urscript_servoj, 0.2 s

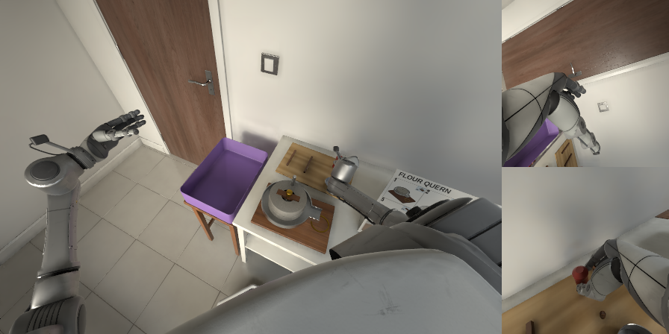R joints -4 42 -14 76 -17 -53 149, 507 -683 66, 63 -14 -77, -22 -98 0, 9, tips 16 33 134, 19 70 135, 7 47 77, -11 44 68. L joints 24 19 -2 85 -87 50 -136, 676 95 445, 0 -99 17, -96 5 29, 104, tips 9 10 133, 25 -112 135, 7 -113 135, -11 -113 131. Torso joints 924. Camera 124 -32 815, 56 -25 -79, -41 -91 0
servoj([-0.0744, 0.7267, -0.2480, 1.3178, -0.2885, -0.9315, 2.5920]) # right
rq_move(232) # right
set_thumb([0.016, 0.033, 0.134]) # right
set_index([0.019, 0.070, 0.135]) # right
set_middle([0.007, 0.047, 0.077]) # right
set_ring([-0.011, 0.044, 0.068]) # right
servoj([0.4208, 0.3375, -0.0381, 1.4855, -1.5148, 0.8801, -2.3716]) # left
rq_move(0) # left
set_thumb([0.009, 0.010, 0.133]) # left
set_index([0.025, -0.112, 0.135]) # left
set_middle([0.007, -0.113, 0.135]) # left
set_ring([-0.011, -0.113, 0.131]) # left
set_torso([0.924])

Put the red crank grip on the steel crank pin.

servoj([-0.1151, 0.7631, -0.2284, 1.4374, -0.2436, -0.9788, 2.5406]) # right
rq_move(255) # right
set_thumb([0.019, 0.061, 0.123]) # right
set_index([0.021, 0.043, 0.125]) # right
set_middle([0.007, 0.047, 0.074]) # right
set_ring([-0.011, 0.044, 0.066]) # right
servoj([0.4198, 0.3379, -0.0380, 1.4874, -1.5149, 0.8801, -2.3709]) # left
